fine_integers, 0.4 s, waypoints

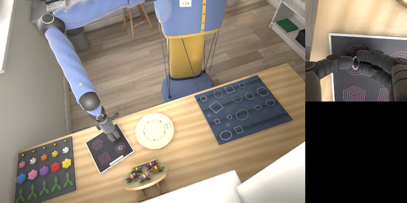R 719 -565 798, 1 1 -100, 87 49 1, 6, tips 0 -16 159, 15 10 159, -15 15 160. Base. Camera 1193 -224 1848, -53 -7 -84, 7 99 -13
71886,-56464,79832,15889,27074,133,600,0,-1631,15850,1517,979,15947,-1517,1460,16046,0,0,0

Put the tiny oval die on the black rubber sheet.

71898,-56366,79854,15889,27076,136,327,0,-1470,15771,1517,913,16033,-1517,1240,15948,14,66,3
